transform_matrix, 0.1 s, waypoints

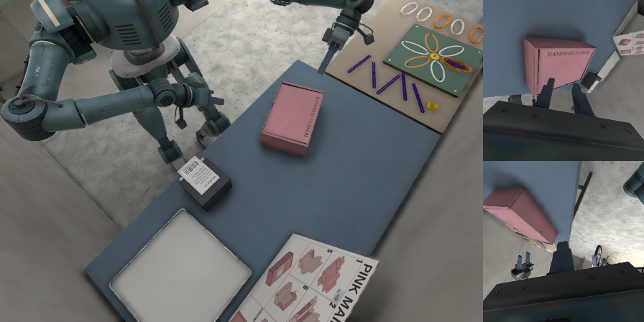R 400 70 127, 10 76 -65, -79 -34 -51, 0. L 535 387 177, 18 -64 -75, 41 -65 65, 35. Base. Camera 894 -172 782, -37 23 -90, 59 81 -4
right matrix: 0.605 -0.790 0.099 0.400 -0.562 -0.336 0.755 0.070 -0.563 -0.513 -0.648 0.127; gripper: 0.000
left matrix: 0.897 0.405 0.178 0.535 0.419 -0.646 -0.639 0.387 -0.144 0.647 -0.749 0.177; gripper: 0.035
base: 0.000 0.000 0.000

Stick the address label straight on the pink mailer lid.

right matrix: 0.605 -0.790 0.099 0.405 -0.563 -0.336 0.755 0.059 -0.563 -0.513 -0.648 0.130
left matrix: 0.897 0.406 0.178 0.534 0.419 -0.645 -0.639 0.387 -0.144 0.647 -0.748 0.177
